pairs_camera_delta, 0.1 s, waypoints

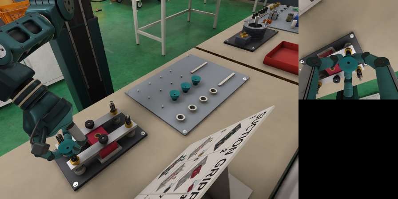R -199 116 465, 6 75 66, -97 -12 22, 29, tips 0 -22 151, 20 12 152, -20 12 152. Base. Camera 1350, -6 -75 -66

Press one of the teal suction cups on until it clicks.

position x=+0 y=-2 z=-2 rotation rx=-0.2 ry=-0.4 rz=-0.3 grip=-15 thumb thumb_x=+0 thumb_y=+24 thumb_z=-12 index index_x=-30 index_y=-19 index_z=-20 middle middle_x=+31 middle_y=-18 middle_z=-20 | base forward=+0 left=+0 turn_left=+0.0
